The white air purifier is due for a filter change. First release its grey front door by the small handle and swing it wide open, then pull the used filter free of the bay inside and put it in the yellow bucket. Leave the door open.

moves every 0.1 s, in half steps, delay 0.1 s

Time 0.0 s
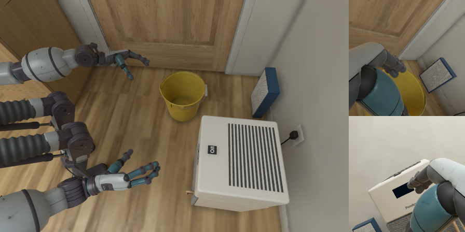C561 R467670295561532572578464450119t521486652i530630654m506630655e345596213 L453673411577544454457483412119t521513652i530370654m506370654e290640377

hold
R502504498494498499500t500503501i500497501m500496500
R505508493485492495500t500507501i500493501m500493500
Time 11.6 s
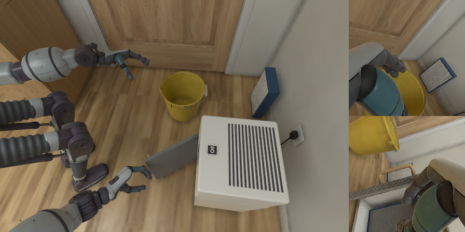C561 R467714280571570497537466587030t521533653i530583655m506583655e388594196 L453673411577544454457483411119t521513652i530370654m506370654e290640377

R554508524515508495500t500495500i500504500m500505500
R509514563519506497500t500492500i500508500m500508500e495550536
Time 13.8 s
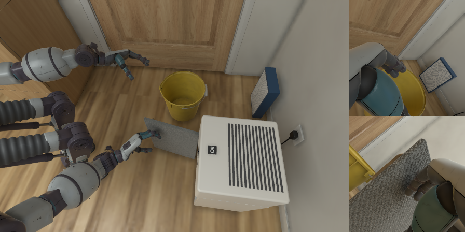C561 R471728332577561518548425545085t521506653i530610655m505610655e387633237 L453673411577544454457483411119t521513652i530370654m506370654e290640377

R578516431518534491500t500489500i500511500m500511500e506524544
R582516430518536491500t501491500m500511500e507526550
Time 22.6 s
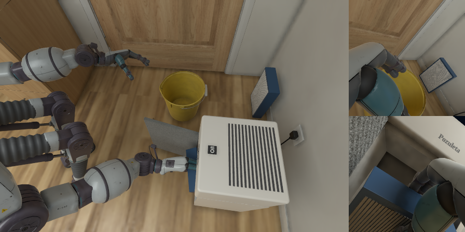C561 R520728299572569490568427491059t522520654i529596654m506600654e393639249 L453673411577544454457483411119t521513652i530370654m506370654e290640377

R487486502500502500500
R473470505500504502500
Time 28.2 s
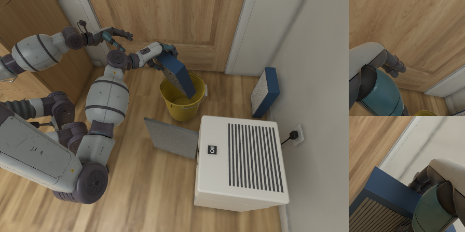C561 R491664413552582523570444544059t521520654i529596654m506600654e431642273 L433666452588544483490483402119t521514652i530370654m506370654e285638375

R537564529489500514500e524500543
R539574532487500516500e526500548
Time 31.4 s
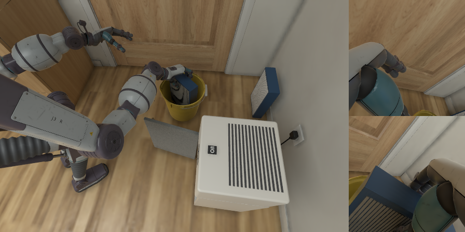C561 R508715427531595505580471552058t521520654i529596654m506600654e438642302 L433666452588544483489483402119t521514652i530370654m506370654e285638375

R500498500500500500500
hold
hold
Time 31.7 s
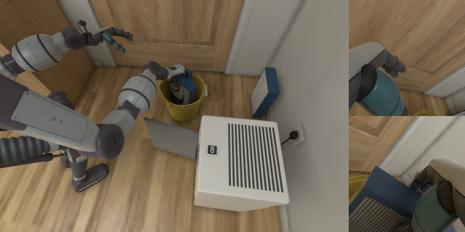C561 R508716427531595505580471552059t521519654i529597654m506601655e438642302 L433665452588544483489483402119t521514652i530370654m506370654e285638375

R500500500t501517497i500491498m500494499
Rt500504500i500498500m500498500
Rt500499500i500501500m500501500
hold
Rt500500499i500501500m500501500
Rt500499500i500501500m500501500
Rt500497500i500504500m500504500
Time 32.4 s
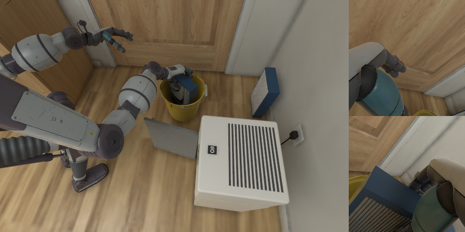C561 R508715427531595505580471552064t521517653i529599654m506602655e438642302 L433666452588544483489483402119t521514652i530370654m506370654e285638375

Rt500491500i500507500m500507500
Rt500490500i500509500m500509500
Rt500493500m500505500
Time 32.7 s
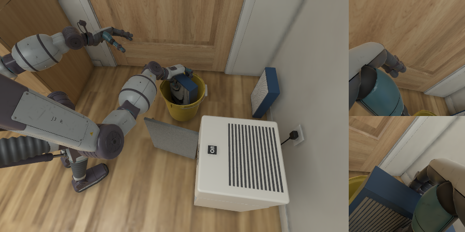C561 R508715427531595505580471552076t521510653i529605654m506608655e438642302 L433666452588544483489483402119t521514652i530370654m506370654e285638375

hold
Rm500499500
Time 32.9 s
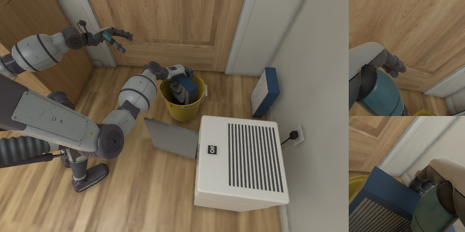C561 R508715427531595505580471552082t521507653i529608654m506611655e438642302 L433665452588544483489483402119t521514652i530370654m506370654e285638375

R498496500t500498500i500503500m500501500
R494482499502498498500t500494500i500506500m500504500
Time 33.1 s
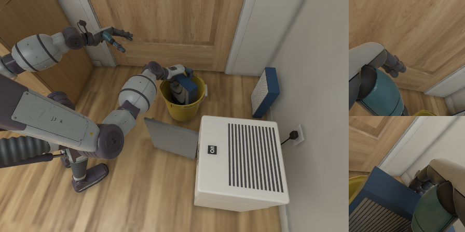C561 R508715427531595505580471552082t521507653i529609654m506610655e438642302 L433666452588544483489483402119t521514652i530370654m506370654e285638375

R487466495505496495500t500491500i500509500m500508500
R481452492509496494500t500489500i500511500m500510500
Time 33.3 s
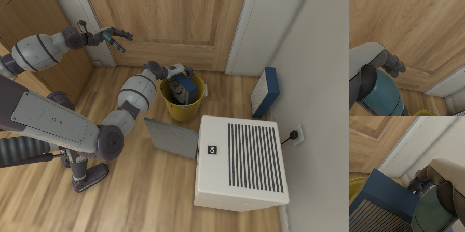C561 R507712427532594507579469552092t521502654i530614654m506614655e438642299 L433666452588544483489483402119t521514652i530370654m506370654e285638375

R474442489512494492500t500490500i500510500m500510500
R471430482514494488500e491502439
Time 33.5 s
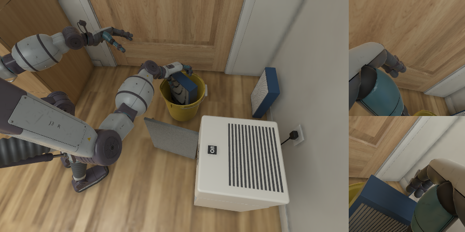C561 R504706426534593511578465552106t521495654i530621654m506621655e436643295 L433665452588543483489483402119t521514652i530370654m506370654e285638375

R460424474515492486500
R454420465517490485500
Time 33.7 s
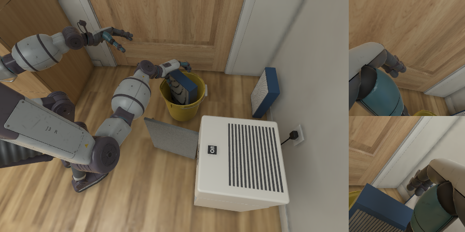C561 R501698424538591517574459552111t521492653i530624654m506624655e435643288 L433666452588543483489483402119t521514652i530370654m506370654e284638375

R447420457519490483500e472498409
R443424448522490482500e469494405
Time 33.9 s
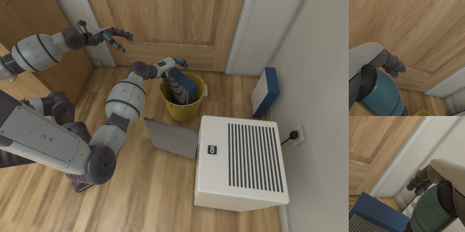C561 R494688419544586526569449552112t521492654i530624654m506624655e433642279 L433666452588543483489483402119t521514652i530370654m506370654e284638375

R441432444519490483500e465490404
R444446443517490485500e464486412
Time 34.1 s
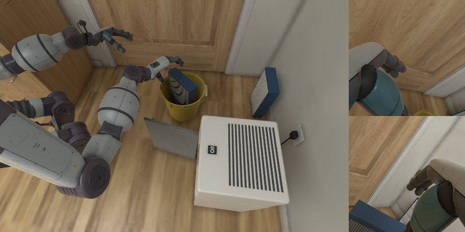C561 R490682415546583532565444551112t521492654i530624654m506624655e429642269 L433665452588543483489483402119t521514652i530370654m506370654e284638375

R451458446515492486500e466486420
R458470451514494488500e470486433
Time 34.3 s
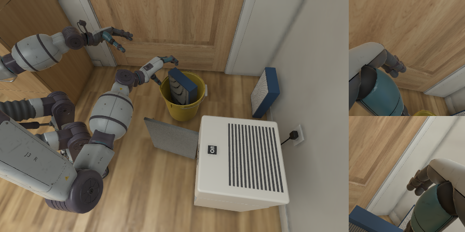C561 R484677408550578539560437549112t521492654i530624654m506624655e426640261 L433666452588544483489483402119t521514652i530370654m506370654e284638375

R469478462510496492500
R482488478505496495500
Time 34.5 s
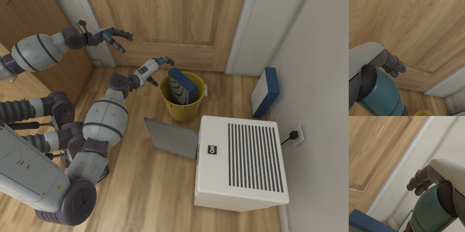C561 R481675405551575542558434548112t521492654i530624654m506624655e424639255 L433665452588544483489483402119t521514652i530370654m506370654e284638375

R493498493
hold
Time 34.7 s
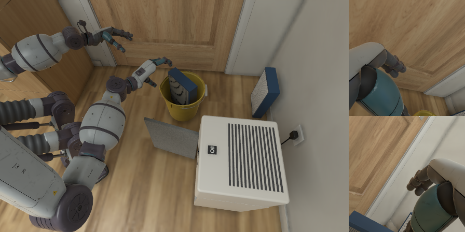C561 R481674404551575543557433548112t521492654i530624654m506624655e423638253 L433665452588544483489483402119t521514652i530370654m506370654e285638375

hold
hold
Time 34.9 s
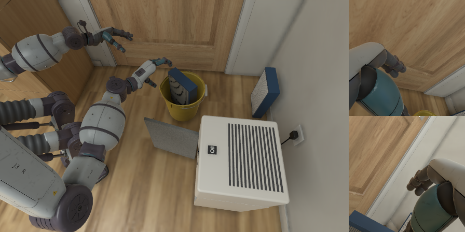C561 R481674404551575542557433548112t521492654i530624654m506624655e423638253 L433666452588544483489483402119t521514652i530370654m506370654e285638375

hold
hold
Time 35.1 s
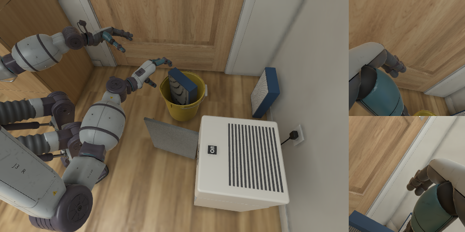C561 R481674404551575542557433548112t521492654i530624654m506624655e423638253 L433665452588544483489483402119t521514652i530370654m506370654e285638375

hold
hold
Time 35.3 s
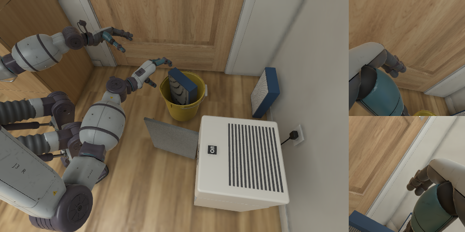C561 R481674404551575542557433548112t521492654i530624654m506624655e423638253 L433665452588544483489483402119t521514652i530370654m506370654e285638375

hold
hold
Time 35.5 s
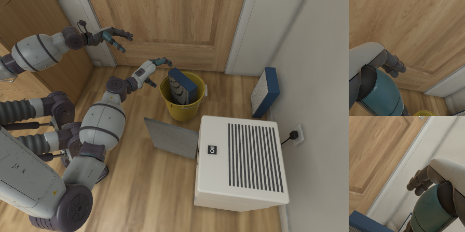C561 R481674404551575542557433548112t521492654i530624654m506624655e423638253 L433665452588544483489483402119t521514652i530370654m506370654e285638375

done
